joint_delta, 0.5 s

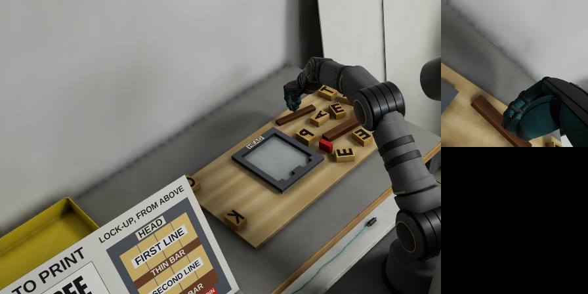R joints 22 46 -5 69 21 30 -26, 627 -228 63, 0 0 -100, 97 -23 1, 0, tips 13 34 103, 17 44 104, 4 48 104. Torso joints 522. Base. Camera -239 719 1082, 59 -45 -67, -67 -74 -9

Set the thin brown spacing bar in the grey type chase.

R494450518571503481481501t499502501i500498501m500494500
